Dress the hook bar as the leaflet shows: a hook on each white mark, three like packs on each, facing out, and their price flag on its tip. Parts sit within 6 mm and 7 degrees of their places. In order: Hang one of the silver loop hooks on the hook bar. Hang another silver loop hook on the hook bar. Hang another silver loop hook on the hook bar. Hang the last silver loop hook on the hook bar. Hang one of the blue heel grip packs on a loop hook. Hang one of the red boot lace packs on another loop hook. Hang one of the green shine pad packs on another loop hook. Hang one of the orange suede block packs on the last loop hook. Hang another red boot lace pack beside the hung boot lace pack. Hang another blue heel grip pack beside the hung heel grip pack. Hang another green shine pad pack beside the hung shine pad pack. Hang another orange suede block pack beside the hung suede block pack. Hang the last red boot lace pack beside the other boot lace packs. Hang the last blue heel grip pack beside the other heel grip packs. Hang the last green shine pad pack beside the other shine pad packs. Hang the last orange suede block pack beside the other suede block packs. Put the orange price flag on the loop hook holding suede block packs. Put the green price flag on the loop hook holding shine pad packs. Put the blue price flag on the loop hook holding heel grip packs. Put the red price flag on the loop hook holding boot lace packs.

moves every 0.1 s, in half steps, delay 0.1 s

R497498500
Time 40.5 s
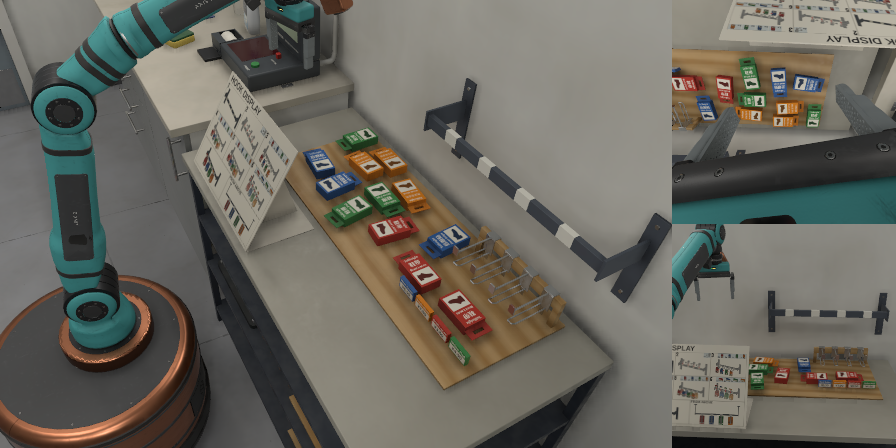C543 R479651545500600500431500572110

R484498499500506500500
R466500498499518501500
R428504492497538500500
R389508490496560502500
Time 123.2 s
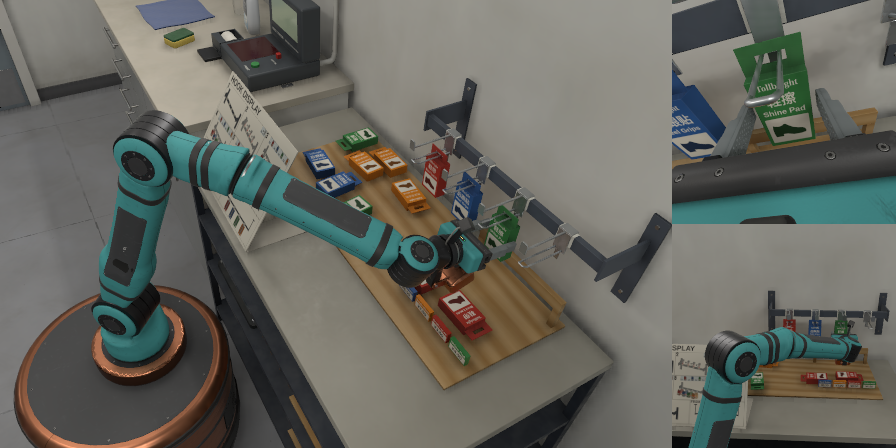C543 R595709465587513548548500412069

R496496500
R488498493
R477498488
R455496478
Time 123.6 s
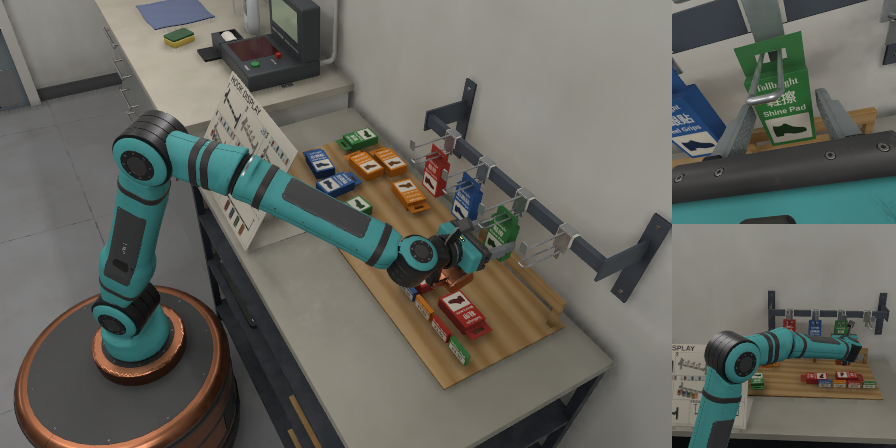C543 R594709464587513548548500412069

R437496474495498497500
R416506495466484491500
R405520528433466484500
R395534562411448479500
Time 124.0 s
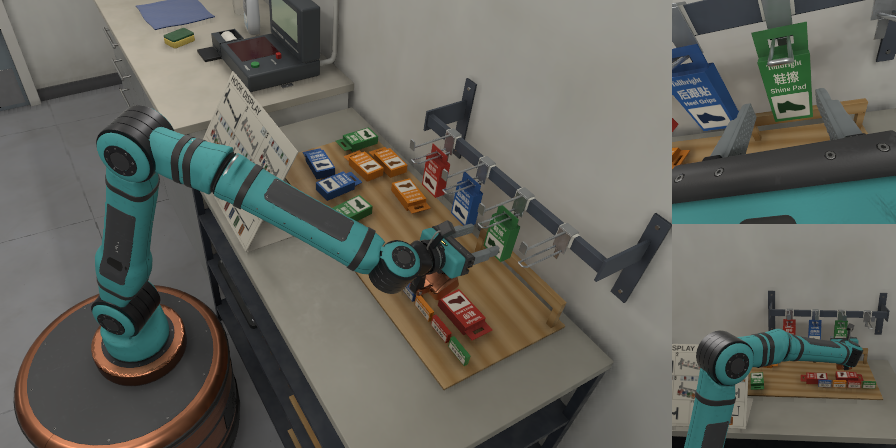C543 R583709462585515550552489415069

R388544582402438478500
R381552594402430478500
R374558597406426477500
R368562598412422476500
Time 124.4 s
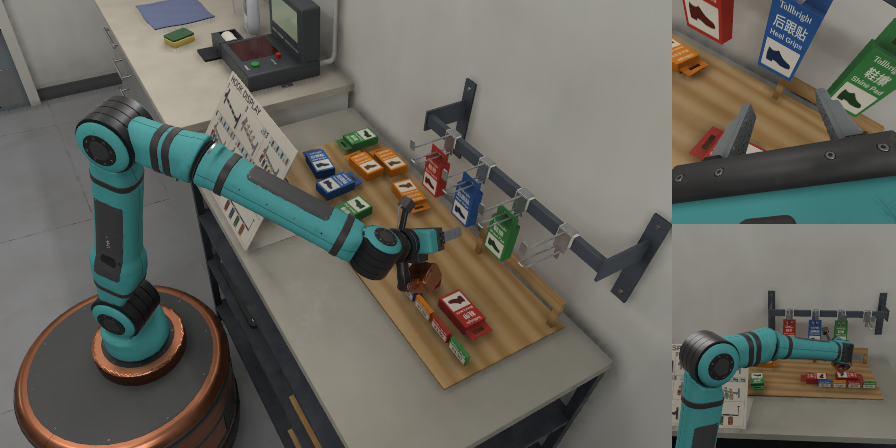C543 R564718476567538563571443459069

R364564598417420477500
R364564596423416474500
R365562597428412473500
R370560598434406474500
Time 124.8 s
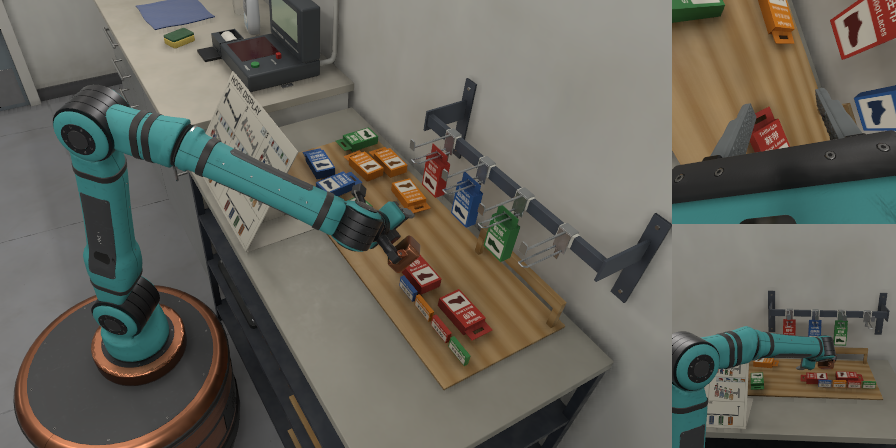C543 R541729493544562565564427526069

R381556598439400475500
R398548593443396476500
R418538587445392478500
R445524581448390481500
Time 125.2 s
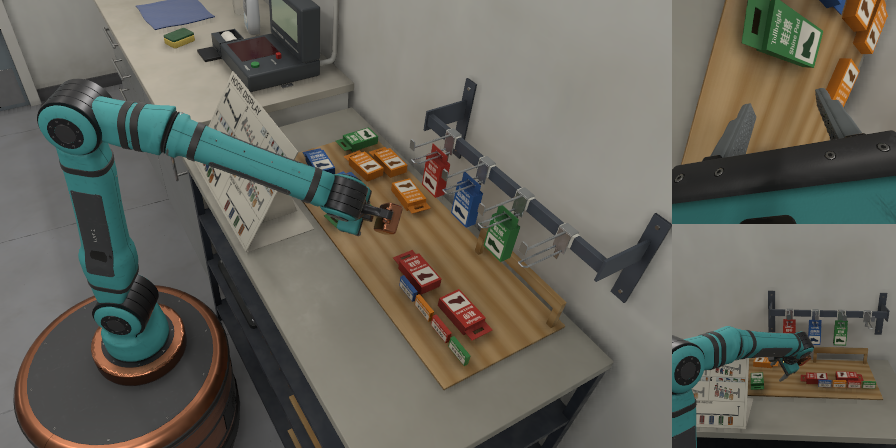C543 R521739509518580557520440578069

R469512574449390484500
R496500570446390487500
R519492565446390487500
R546486565445392487500
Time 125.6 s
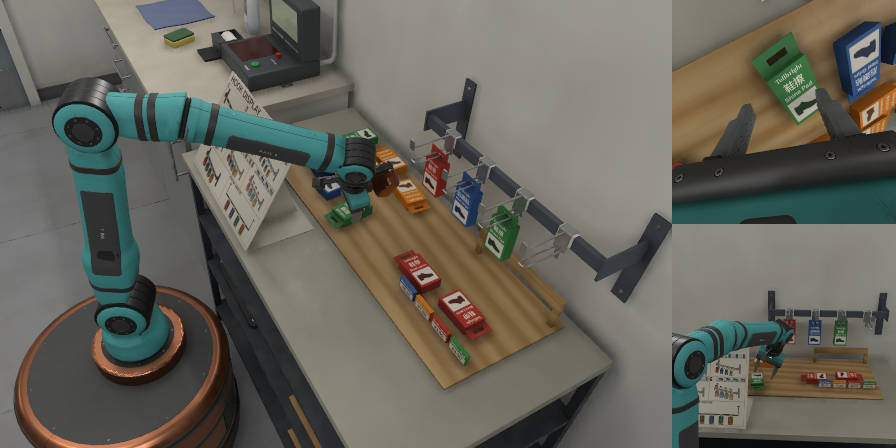C543 R517741522497595532459469586069

R567482564443394487500
R590484567443396484500
R607488569446394484500
R622496567451392486500
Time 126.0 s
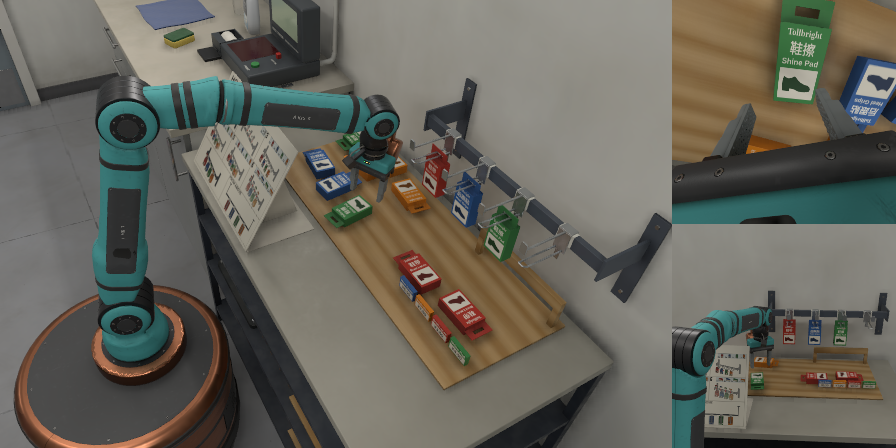C543 R529739533496600495412499547069

R628506564455392491500
R618514551465402498500
R599520539474416506500
R568518522483440511500
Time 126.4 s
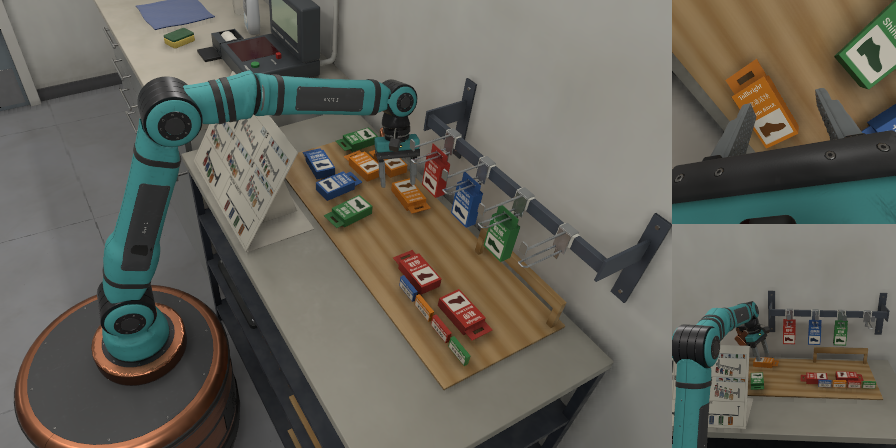C543 R551741543511595471401506485069

R545514512490460508500
R522508505494478505500
hold
R500498500500498500500
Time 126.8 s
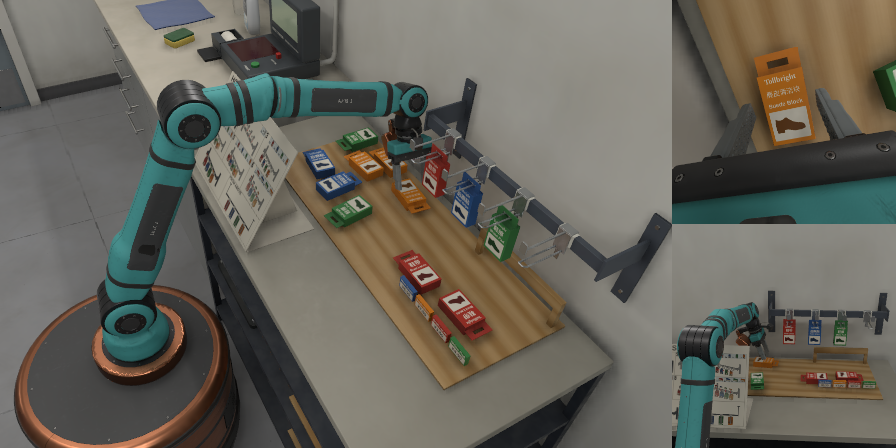C543 R559743546513594468408500461069

hold
hold
R499516493
R502534486
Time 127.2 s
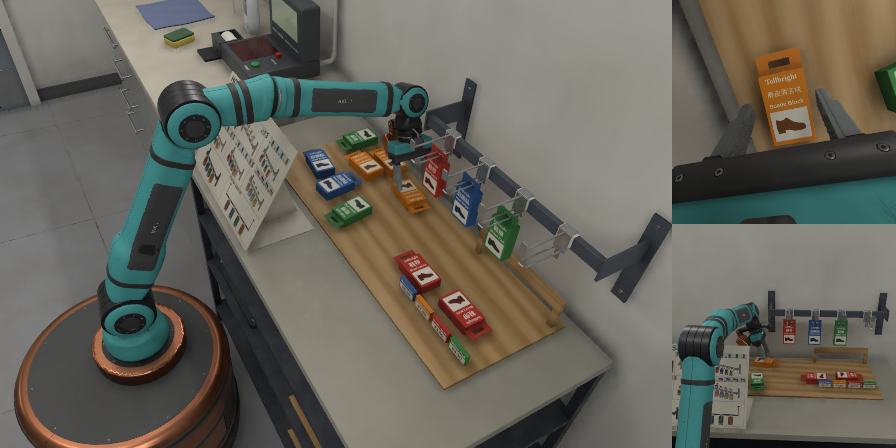C543 R559744546513594468408500461069

R503546482
R504542484
R502526490
R500514496
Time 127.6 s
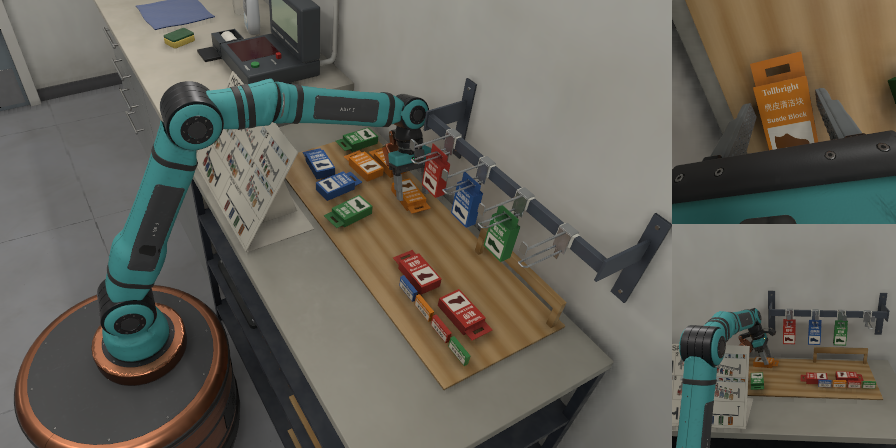C543 R560751543513594468408500461069

hold
hold
hold
R496496498500500500491
hold
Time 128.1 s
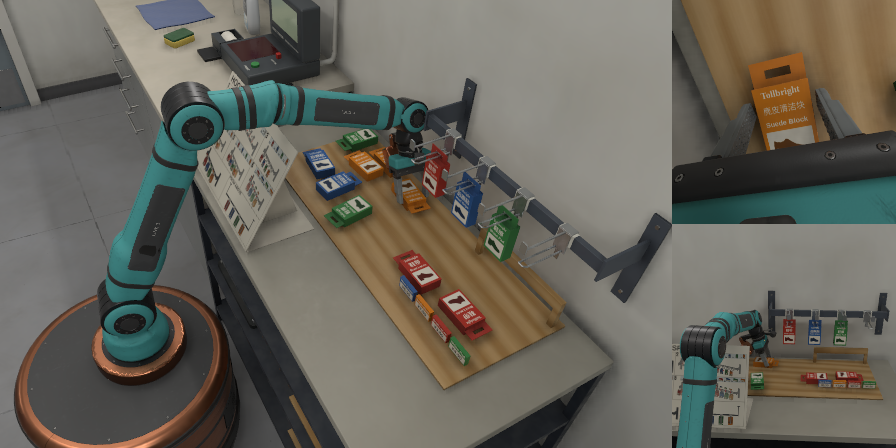C543 R561753543513594468408500461069

R498498499500500500491
hold
hold
hold
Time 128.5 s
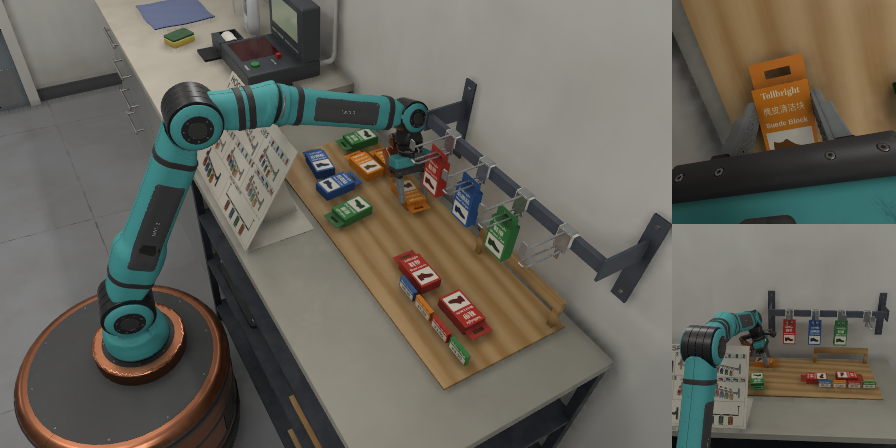C543 R560753542513594468408500461057

R497498501501500498493
R497498501501500498504
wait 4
R498486499500502500492
R497472501
R493450506
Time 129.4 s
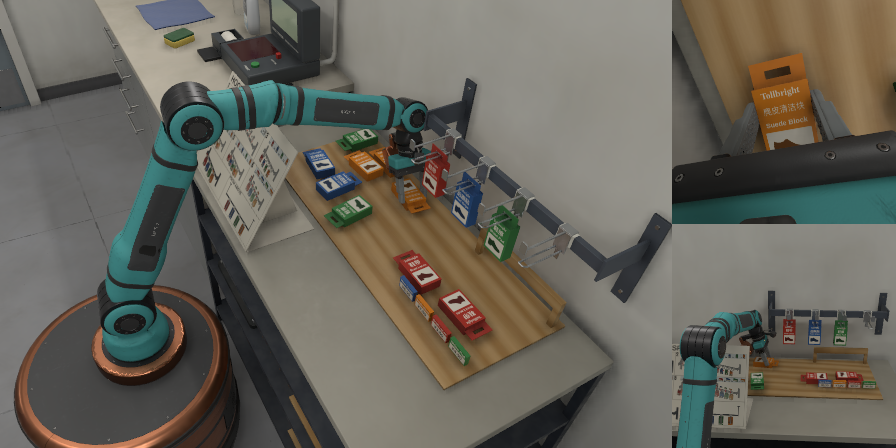C543 R560752543513594468408500461057

R482436512503504499500
R449438518518528494500
R410448519534556490500
R374458512552580498500
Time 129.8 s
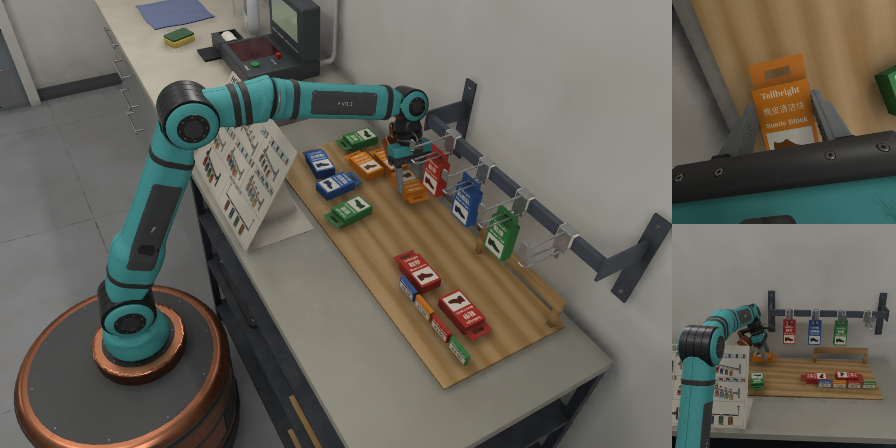C543 R558744544513595470406502466057

R356460505561592511500
R357464499567596526500
R366464496569594538500
R380470489567594545500
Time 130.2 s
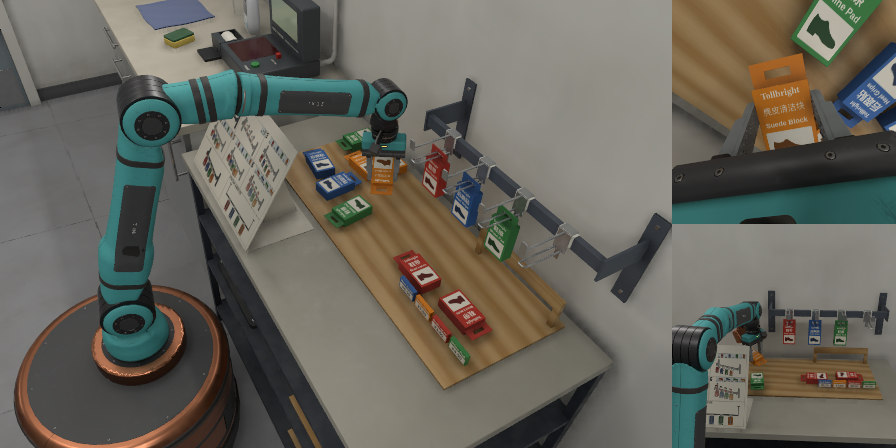C543 R535737546502600499402502518057

R397474482565594550500
R418484469560594555500
R439490459556594559500
R467496444554594562500
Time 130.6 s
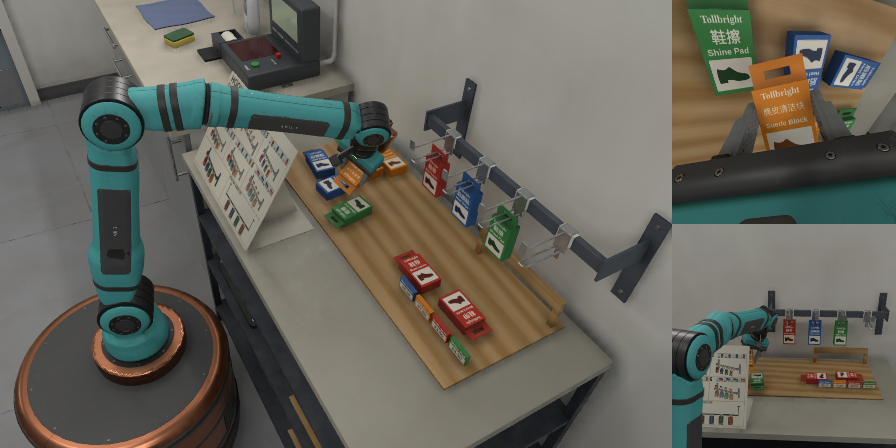C543 R517733543486590541431461561057

R493498431550594561500
R528492410548594559500
R558486395548592556500
R584478382544586548500
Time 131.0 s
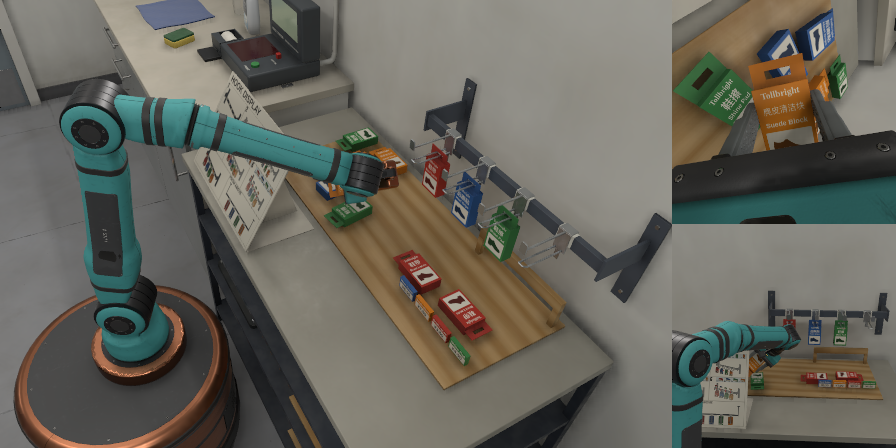C543 R514733532491566574491425566057

R599472376541580542500
R605466371539572534500
R605464368538568530500
R601464362540562527500
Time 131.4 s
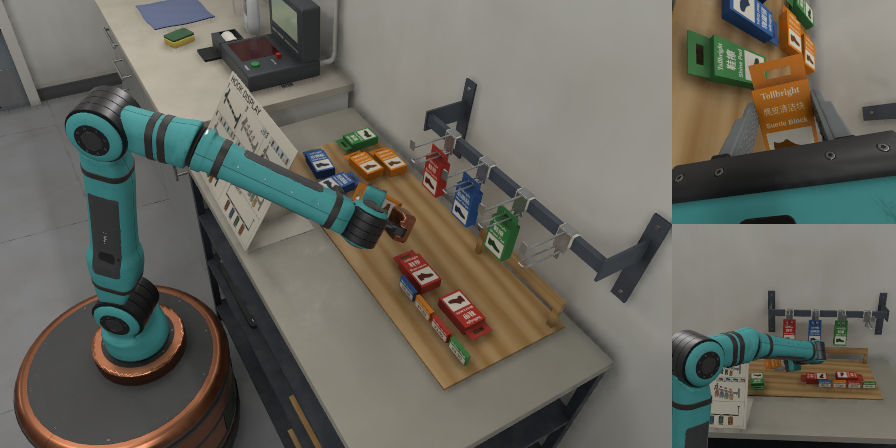C543 R530729511516545588541416536057

R594464360542560528500
R588464356546558527500
R582464350553556526500
R574464345562554526500
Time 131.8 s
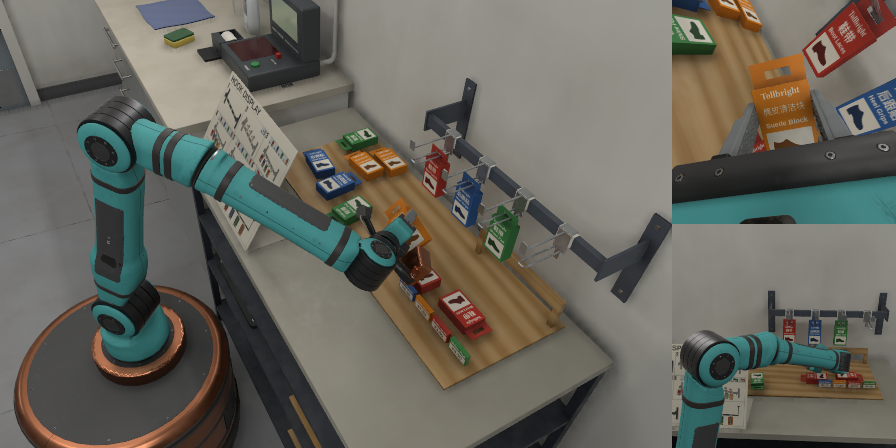C543 R548723486542529586562421496057

R568466341568552526500
R567466341576548524500
R570462342581544521500
R580456351585540514500
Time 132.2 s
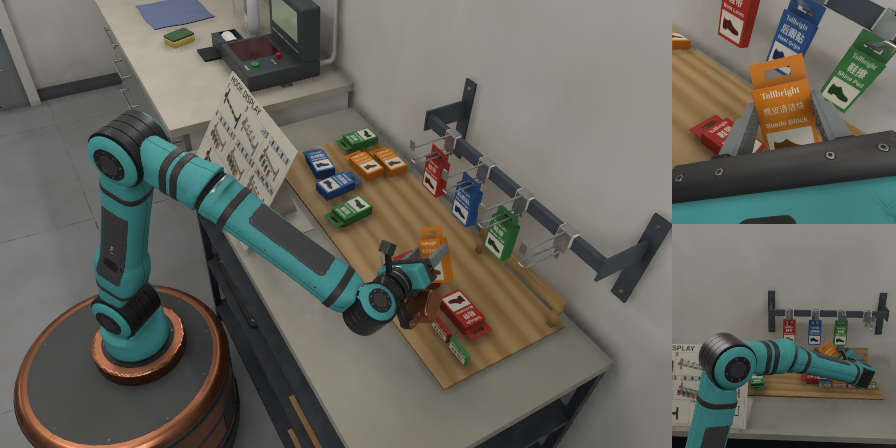C543 R561717459565505576565444448057

R592452363582534509500
R595452389574528502500
R589456416560520499500
R570466450543514496500
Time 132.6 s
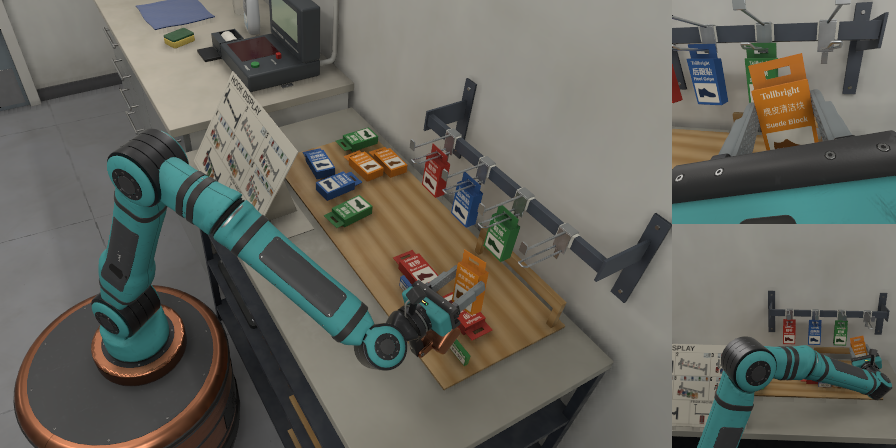C543 R576710434580478556553482417057

R549474473528508496500
R526484490
hold
R502494501
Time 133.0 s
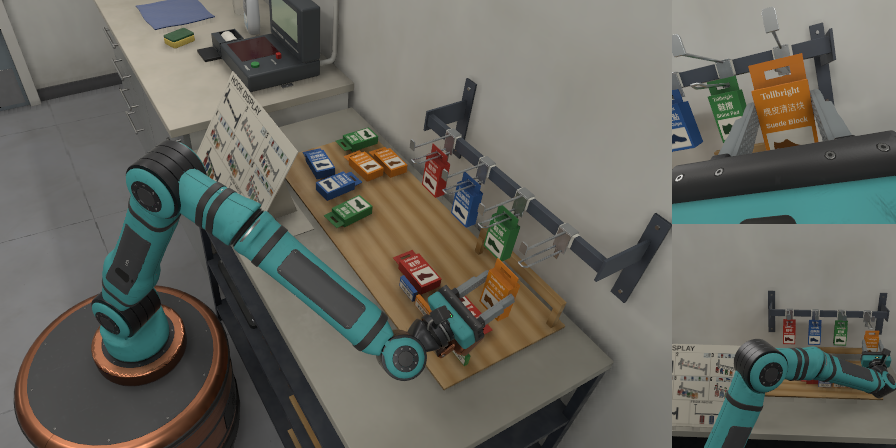C543 R586705426583466545548500412057

R497494501500500500500
hold
R499494502
R507486508499500502500
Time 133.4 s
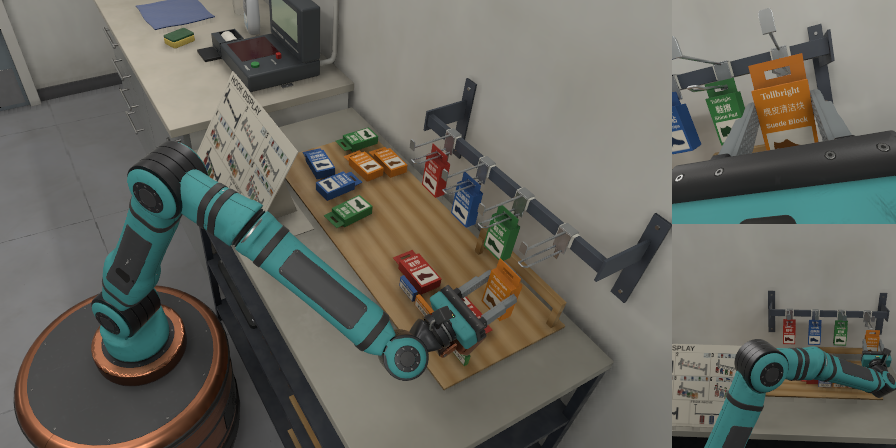C543 R587705426583466545547500412057

R517478514
R526480519
R530488521497500501500
R533498520
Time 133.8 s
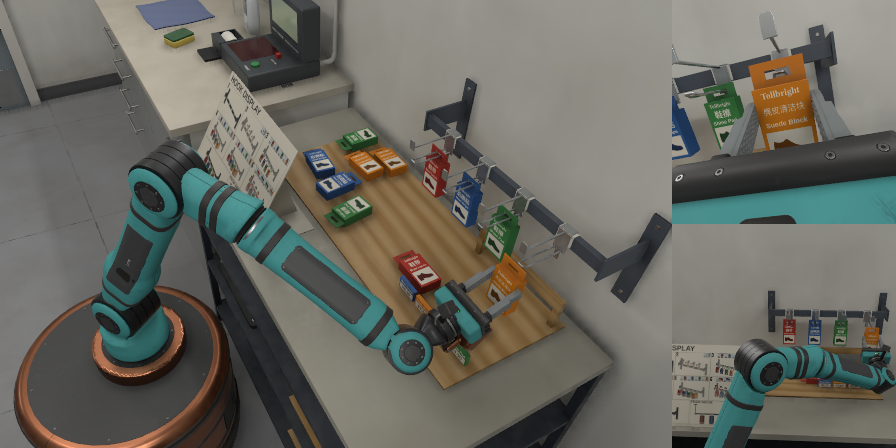C543 R589703428583467545548500412057

R534502521
R545502526
R555500532
R562496538
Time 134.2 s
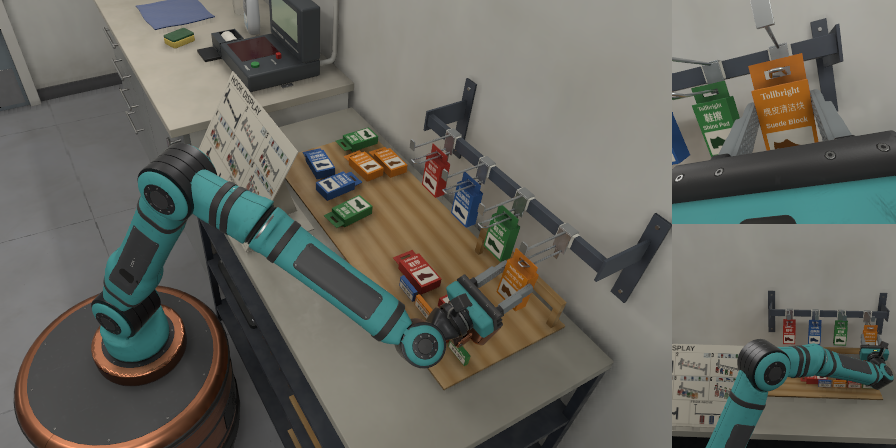C543 R596704432583467545548499412057

R559496534
R545498526
R527496517
R510498507
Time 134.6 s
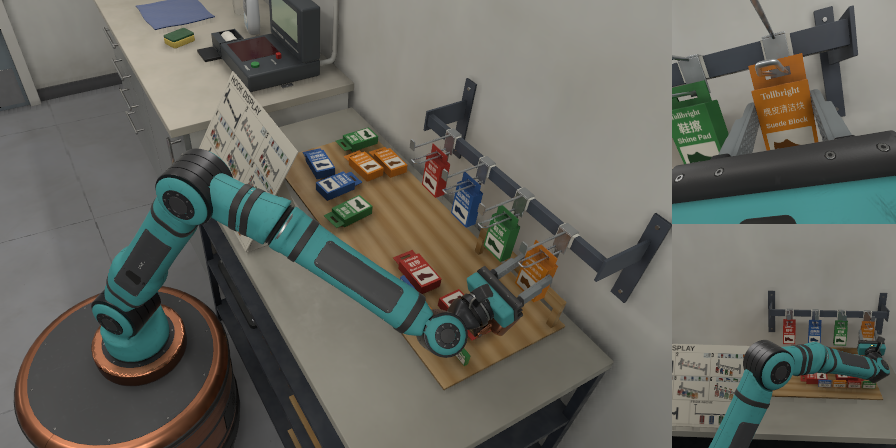C543 R607703438583467545548499412057

R503498504
hold
hold
hold
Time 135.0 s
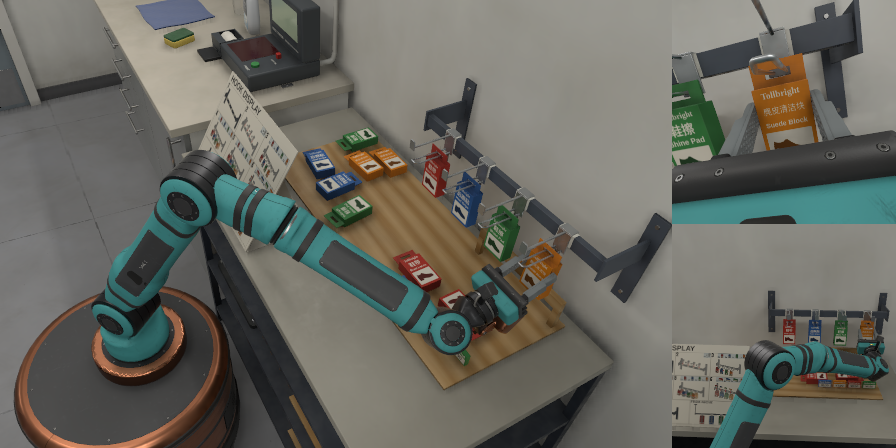C543 R609704439583467545547499412057

R496496498500500500512
hold
hold
R497496501
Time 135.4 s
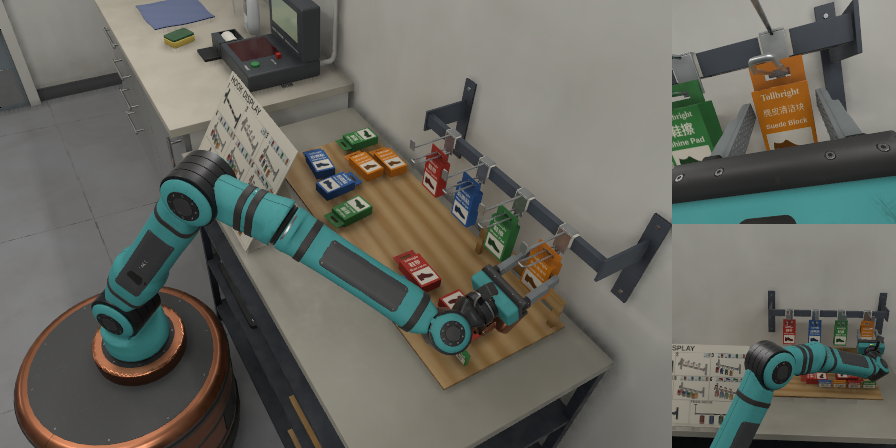C543 R609704439583468545547500412069

R496496500
R488496496
R476496489
R457496479
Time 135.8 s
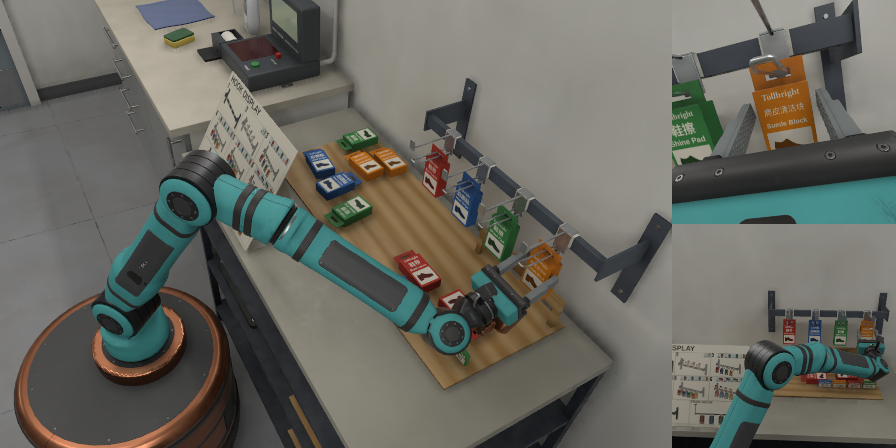C543 R608704438583467545547500412069

R438494467498502499500
R420474455480510496500
R409454449456522490503
R403444457425526484500
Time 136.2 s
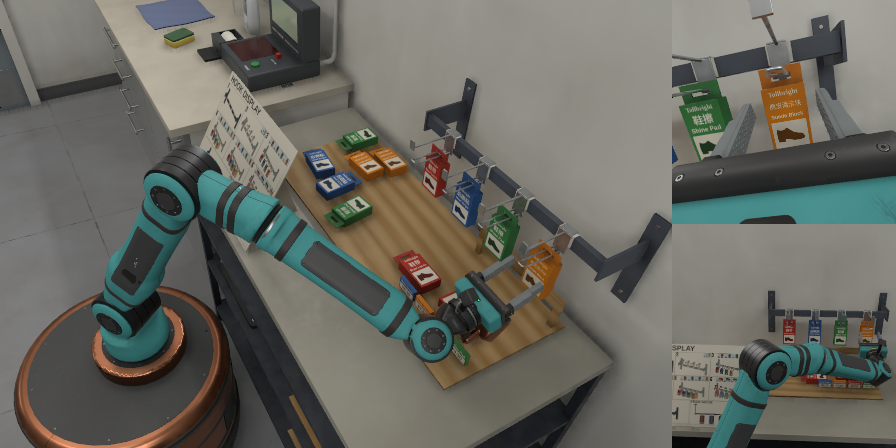C543 R598702432584469544545494411069

R405452473403522481500
R418470494388512477500
R432486510383502475500
R444502521382490473500
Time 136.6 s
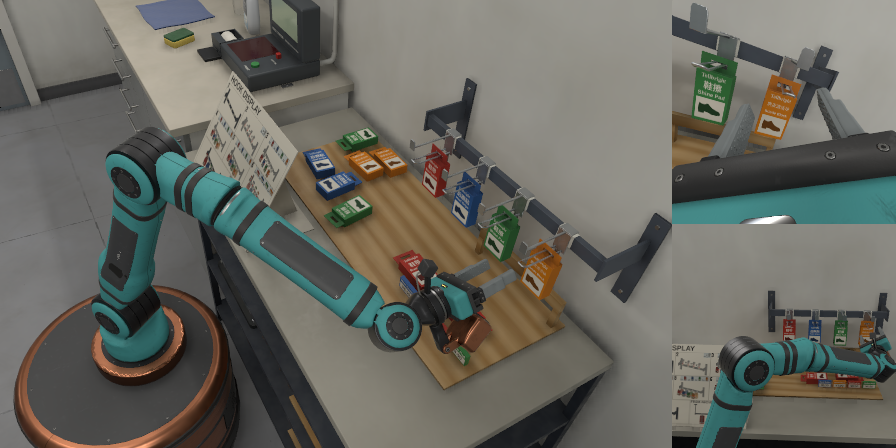C543 R582695428587485548530439426072

R450510531384482471500
R455516538386474469500
R456518543388470467500
R455518548391464465500
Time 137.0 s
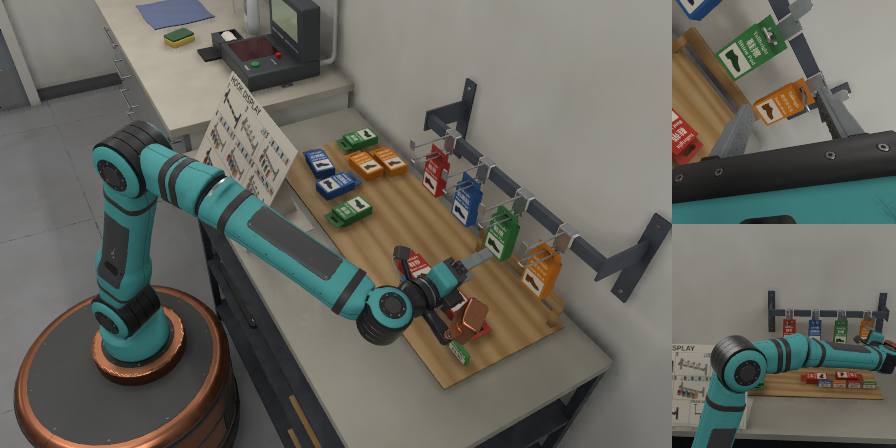C543 R574697434580508559519403487072

R455520552393458464500
R457524554395452465500
R459528551397448462500
R461530547400442463500
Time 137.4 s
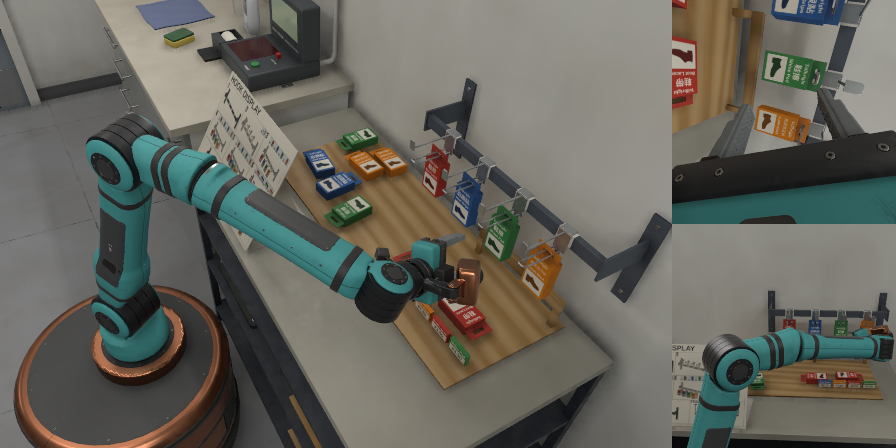C543 R567702442569533565492415551072

R463534541404438463500
R466538533406434465500
R469540526409430464500
R474540518411426467500
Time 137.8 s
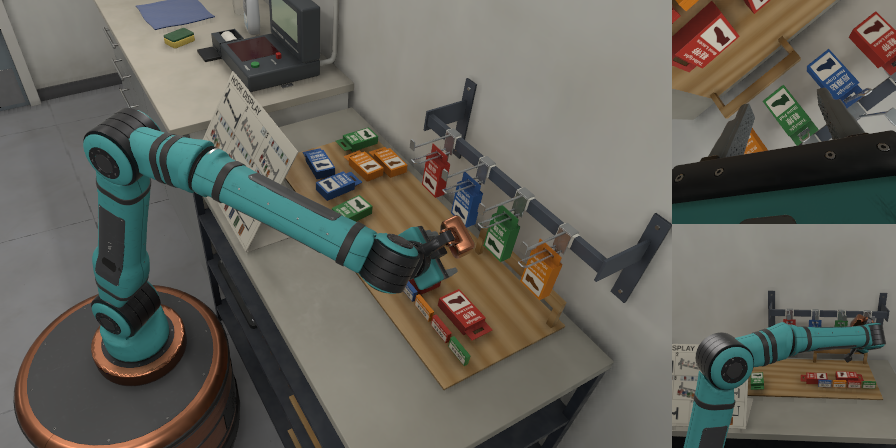C543 R561709449555557561452462579072

R480542511412422469500
R492546504415420473500
R501550499417416476500
R516554491420412479500
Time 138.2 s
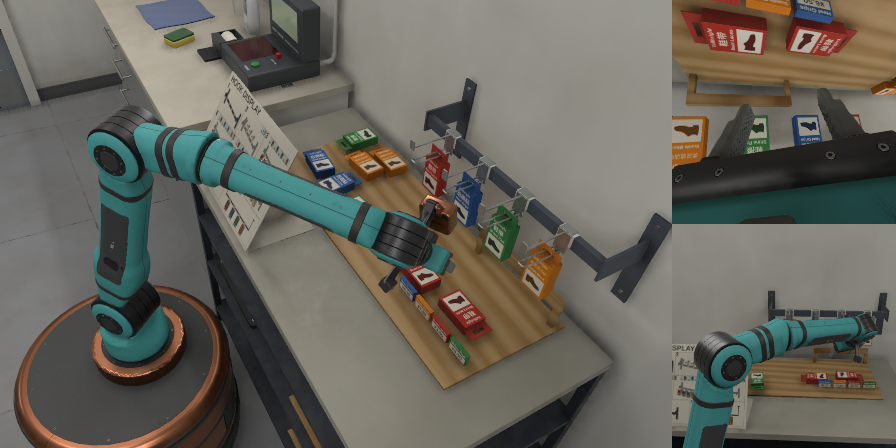C543 R558717451541578548416512553072

R532560483422408483500
R556574472428408487500
R575584463434412493500
R582586459446428497500
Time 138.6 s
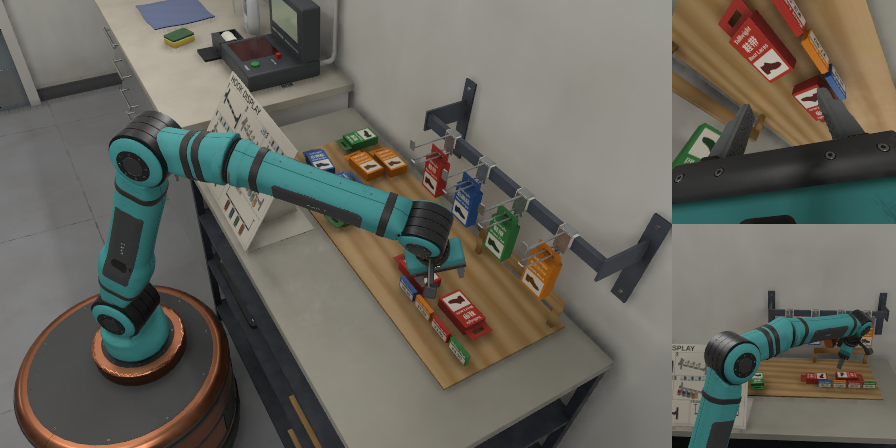C543 R565728448529592527406532491072

R576576461461446501500
R556554470476466503500
R537536481486480503500
R516516490
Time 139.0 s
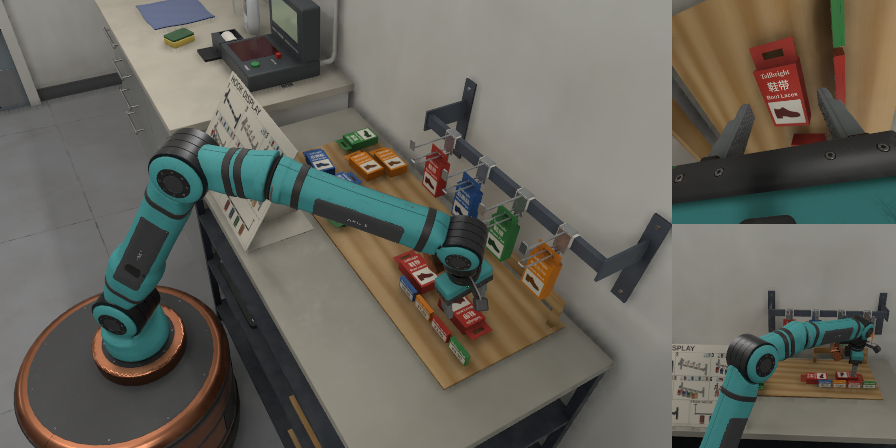C543 R578742441521597514415525455072

hold
hold
hold
R501518503499500497500
R506538506
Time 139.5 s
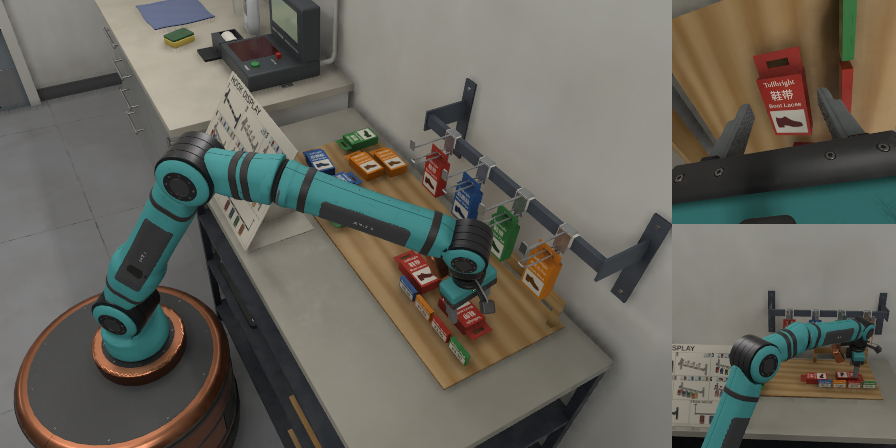C543 R579743441521597512416524452072

R508550507
R509544505
R505528503
hold
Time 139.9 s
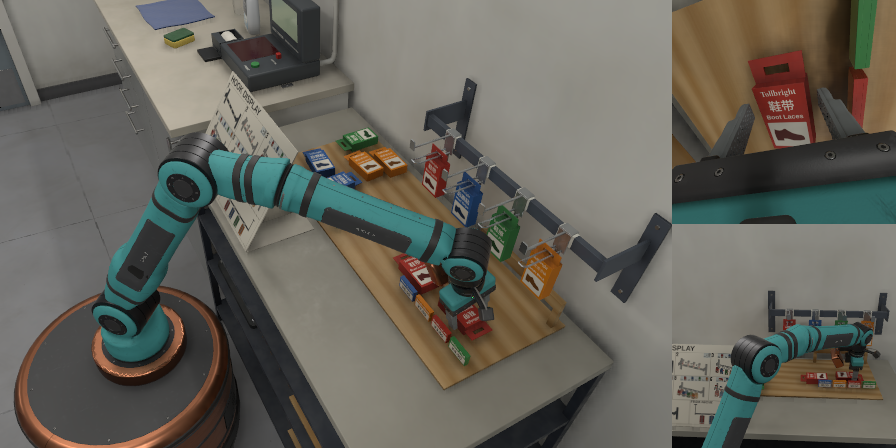C543 R581751441521597512416525452072

R497504501
hold
R497498501500500500491
hold
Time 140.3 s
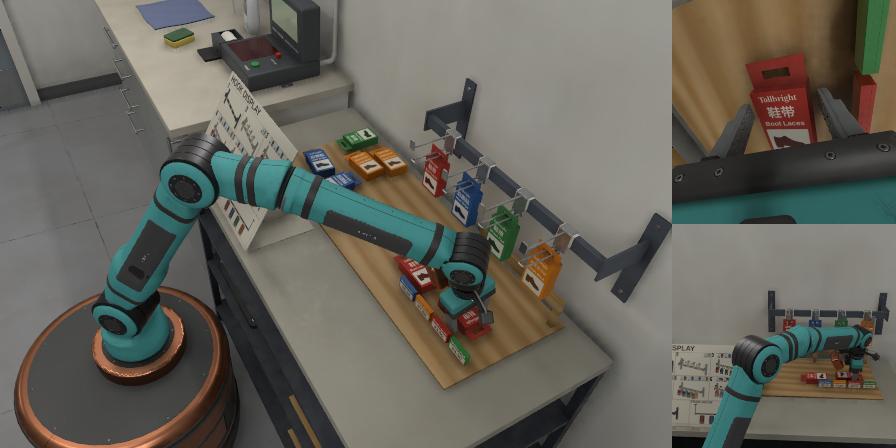C543 R581753442522597512416525452072

R498496499500500500491
hold
hold
R497498501
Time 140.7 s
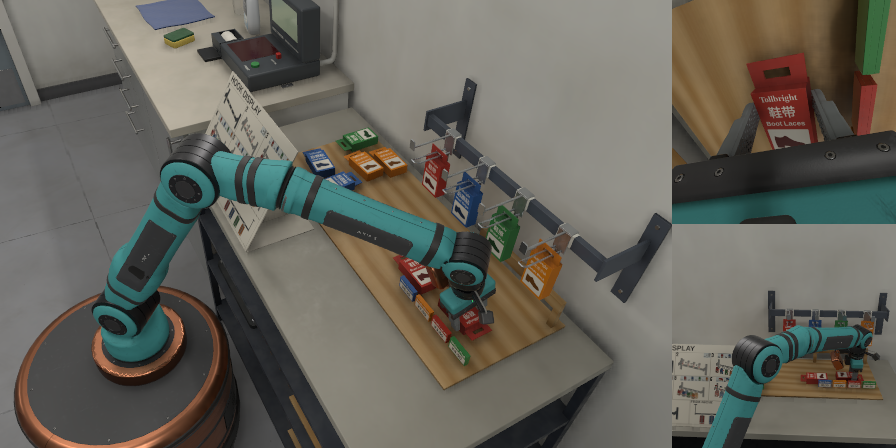C543 R581753442521597512416525452059

R497498501500500500491
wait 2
R497486501
R498472499
R495450493
R491434492505502498500
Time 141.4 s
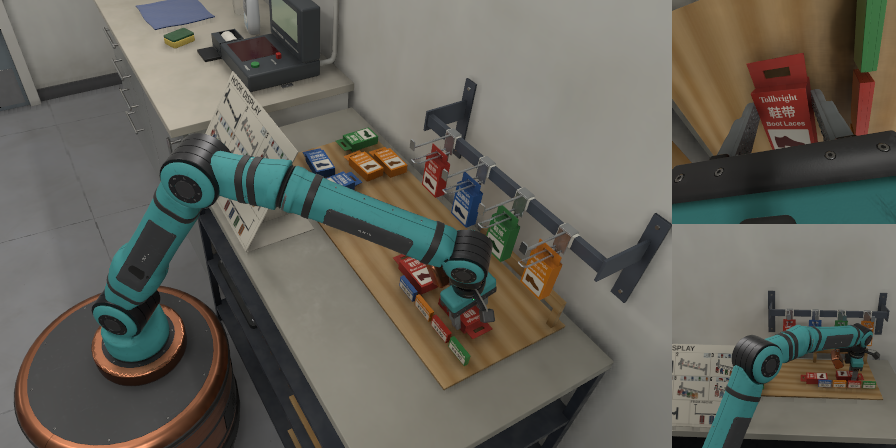C543 R581751442521597512416524452059

R475428527530518492500
R457430572558538487500
R433434607582554491500
R419438620594560503500
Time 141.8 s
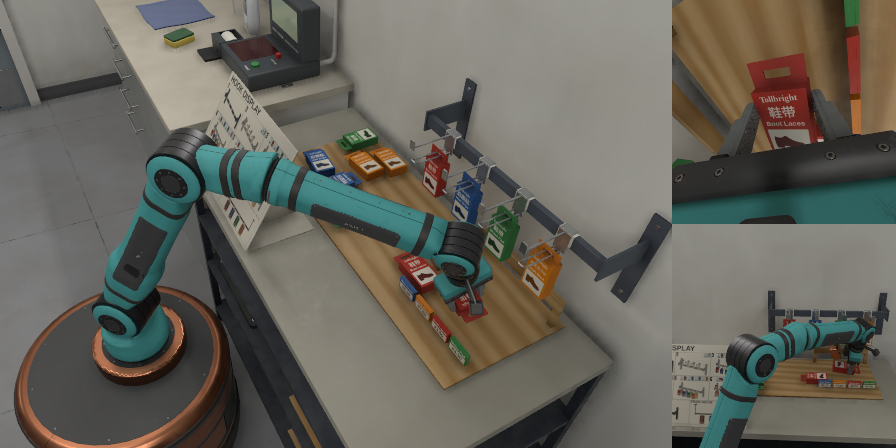C543 R577739448528592528412536470059

R415446612596564519500
R422452599593568533500
R431460582585570547500
R439464570580570556500
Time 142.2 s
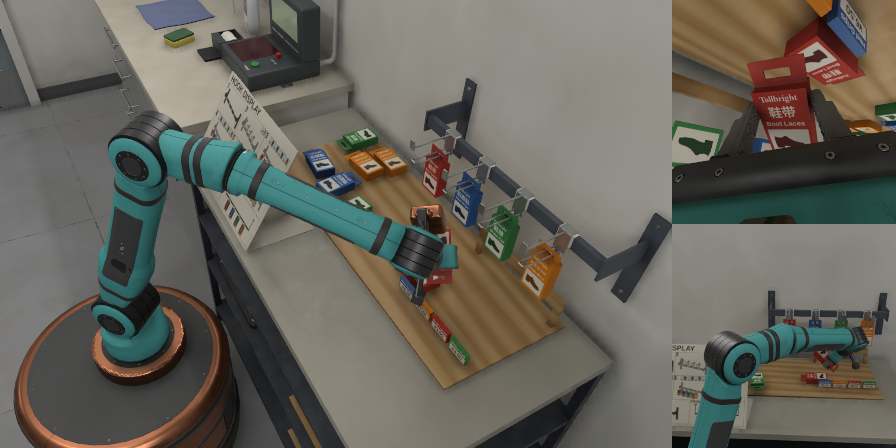C543 R563731467537571560407526527059

R448470561576568562500
R452472556573564566500
R460472552573560569500
R466470550574556572500
